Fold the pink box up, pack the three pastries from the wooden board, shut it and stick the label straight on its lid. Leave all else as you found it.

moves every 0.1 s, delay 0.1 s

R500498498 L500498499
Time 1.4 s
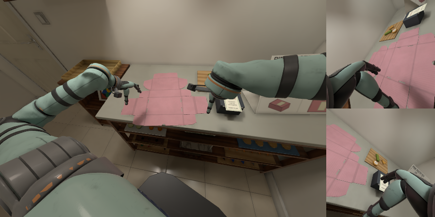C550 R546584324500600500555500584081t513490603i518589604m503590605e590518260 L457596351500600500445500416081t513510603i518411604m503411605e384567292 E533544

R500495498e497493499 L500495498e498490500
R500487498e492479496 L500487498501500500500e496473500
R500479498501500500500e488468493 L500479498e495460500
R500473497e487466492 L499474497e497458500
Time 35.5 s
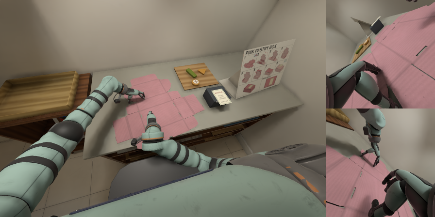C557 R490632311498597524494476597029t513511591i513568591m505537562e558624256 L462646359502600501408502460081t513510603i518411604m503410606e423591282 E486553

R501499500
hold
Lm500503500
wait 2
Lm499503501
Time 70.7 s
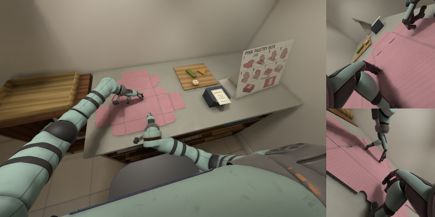C557 R488646318498597524491476597032t511507592i513568591m505537562e560624261 L460646358502600503409503459081t513510602i518411604m503410605e419590282 E486553

R498481511t503506498e491499506 Lm502507502
R496480515 Lt504495501
R496483514t500500499 Lt503495502
R498489508t499498500
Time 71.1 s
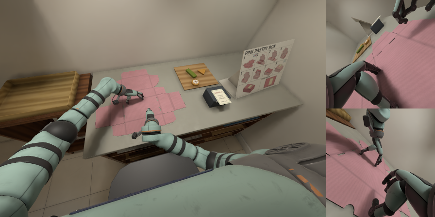C557 R487639321498597524491476597028t514512590i513568591m505537562e557624263 L460646358502600503409503459081t514510602i518411604m503410605e419589282 E486553

hold
hold
Lt502494501
Lm502506503
hold
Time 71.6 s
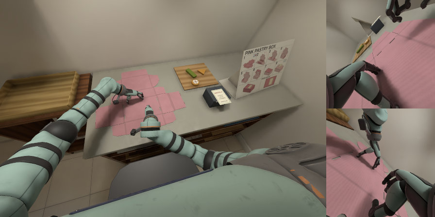C557 R486635323498597524491476597029t513511590i513568591m505537562e555623264 L460646358502600502409503459081t514510602i518411604m503411605e419589282 E486553

Lt501495501
hold
Lt501496500
Lt501496500
Lt501497500
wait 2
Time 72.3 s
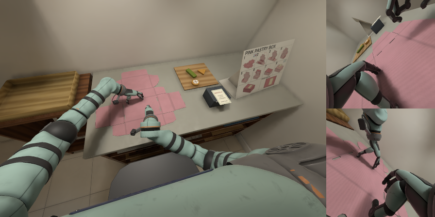C557 R486635323498597524491476597029t513511590i513568591m505537562e555623264 L460646358502600503409503459081t514510602i518411604m504410605e419589282 E486553

hold
hold
Lt501496501
hold
hold
hold
hold
Lt500496501
hold
Lm501506502
hold
hold
Lt500496500
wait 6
Lt500496501
Lm502507502
hold
Lt500495501
hold
hold
hold
Lt499495501
hold
hold
hold
hold
hold
Lt499496501
hold
hold
Lt499496500m502506502
